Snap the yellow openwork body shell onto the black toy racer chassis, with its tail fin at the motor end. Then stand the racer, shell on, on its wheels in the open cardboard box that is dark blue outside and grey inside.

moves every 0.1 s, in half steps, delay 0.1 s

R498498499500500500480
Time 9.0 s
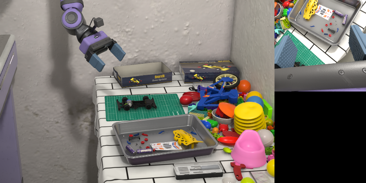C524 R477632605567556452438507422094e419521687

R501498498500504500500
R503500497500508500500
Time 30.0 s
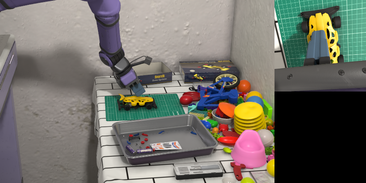C524 R501682655555583508513500401000e461559586

R498514499
R497504501
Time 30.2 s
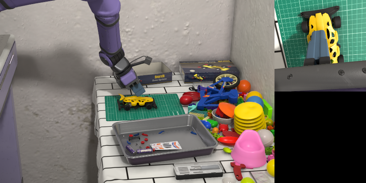C524 R501682655554584508513500401000e461559586

R499498502
R497492501500500500540
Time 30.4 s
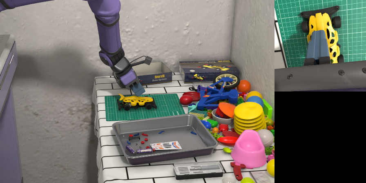C524 R501682655554584507513500401000e461559586

R494488500500500500540
R488490498500502500540
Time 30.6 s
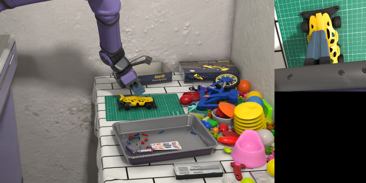C524 R501681655554584507513500401019e461558586

R484496497500502500540
R482500498501502498526
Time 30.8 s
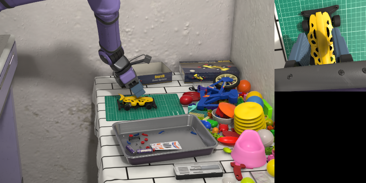C524 R499680655554584507512500401059e461557585

R482504498
R484510499500502500500
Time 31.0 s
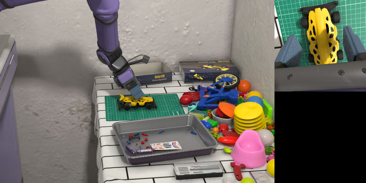C524 R497681654555584507512501401074e461559584

R492516500
R496522499
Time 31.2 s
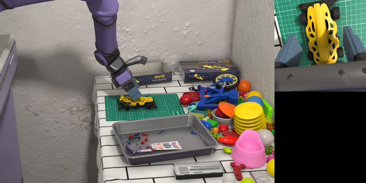C524 R496682654554584507511501401074e461560584

R498524499
R497524501500500500495
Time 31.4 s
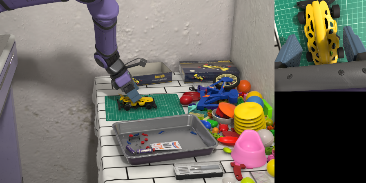C524 R496685654554584506511501401074e462563584

R499518502
R500510500
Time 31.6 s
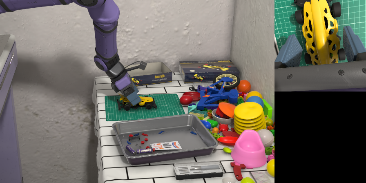C524 R496688654554584507511501401069e463565584

R498504499
hold
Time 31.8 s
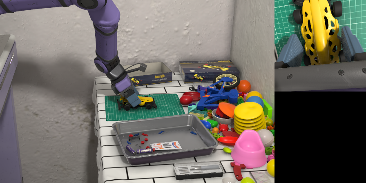C524 R496689654554584507511501401069e463566584

hold
hold
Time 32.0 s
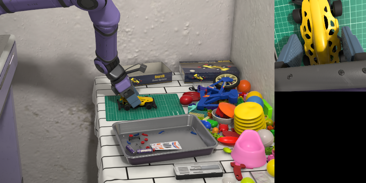C524 R496689654554584507511501401069e463566584

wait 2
R498498499500500500497
R498498499500500500496
hold
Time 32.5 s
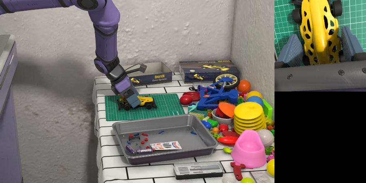C524 R496689654554584507511501401065e463566584

R499496502500500500497
hold
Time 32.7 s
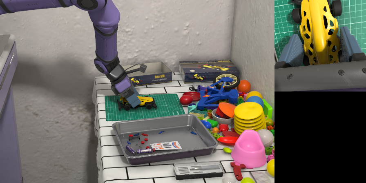C524 R496689654554584507511501401063e463566584

R499498502500500500497
R498498499
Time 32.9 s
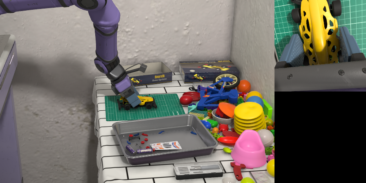C524 R496689654554584507511501401063e463566585

hold
R498490499
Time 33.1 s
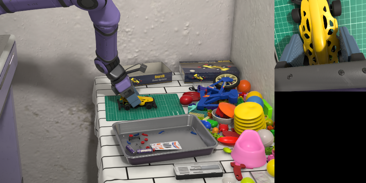C524 R496689654554584507511501401063e463566584

R497478501
R499454504
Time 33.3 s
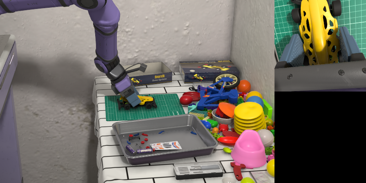C524 R496686654554584507511501401063e462564584

R501428511
R503416532500496500500
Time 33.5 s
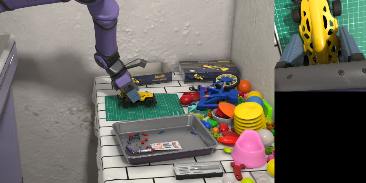C524 R496680655554584507511501401063e461557585

R506424563500494500500
R509444585500494500500
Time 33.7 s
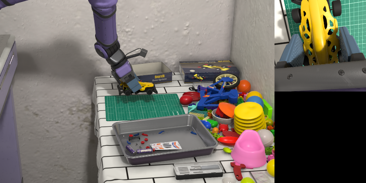C524 R497671661554584508513501401063e460550590

R511468600501492498500
R511486606501492498500
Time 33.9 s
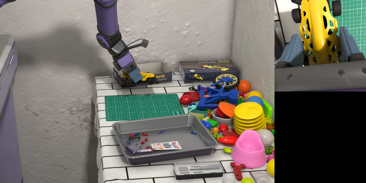C524 R498668672554584510516501401063e461548598

R510494610498494499500
R510496610500494500500e514520582
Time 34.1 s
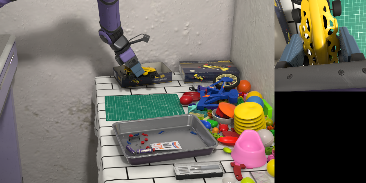C524 R500667684554584510518500402063e462549608

R512498610500492500500e512526577
R512498604501492498500
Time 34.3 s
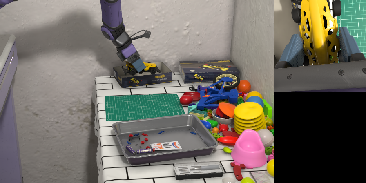C524 R501668696553584512521500402063e464552616

R509496605501492498500
R509504599500494500500
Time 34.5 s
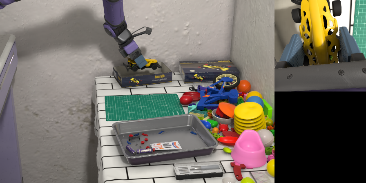C524 R502668707553584513524500403063e464554625

R510514591500496500500
R506520567
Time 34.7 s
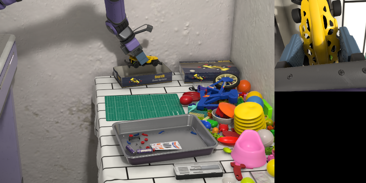C524 R504669718552584514526500403063e464557634

R501522536501498498500
R500516513
